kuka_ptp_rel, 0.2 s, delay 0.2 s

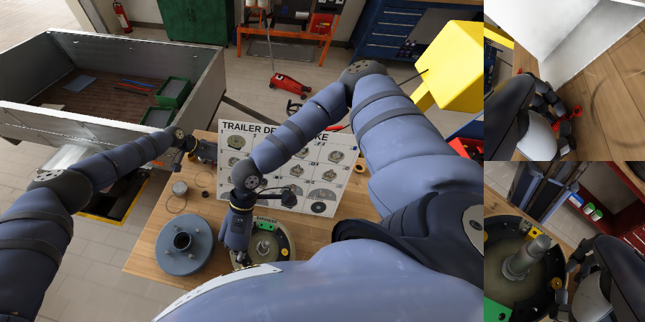R joints 86 30 -121 131 100 -44 -62, 205 -55 953, 0 0 -100, -85 53 0, 13, tips 18 27 106, 17 66 107, 6 43 74, -10 41 66, -21 40 59. L joints 67 11 -98 57 115 -46 -88, 554 -46 856, 19 -8 -98, 37 93 0, 0, tips 18 -35 105, 19 -57 107, 7 -43 71, -10 -40 63, -21 -40 57. Torso joints 801. Base. Head -19 56. Camera 117 -23 1500, 53 -18 -83, -33 -95 0

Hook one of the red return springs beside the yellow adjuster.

R: PTP_REL {A1 2.67, A2 8.11, A3 0.24, A4 2.91, A5 2.10, A6 -1.20, A7 -0.91}
L: PTP_REL {A1 1.40, A2 1.00, A3 1.04, A4 1.80, A5 0.30, A6 -3.36, A7 -1.68}
L: SET_thumb({thumb_x -0.8, thumb_y 3.1, thumb_z 2.2})
L: SET_index({index_x -0.1, index_y -2.3, index_z 1.5})
L: SET_middle({middle_x 0.1, middle_y -0.1, middle_z -2.7})
L: SET_ring({ring_x 0.0, ring_y 0.1, ring_z -1.1})
L: SET_little({little_x -0.8, little_y 0.0, little_z -1.1})
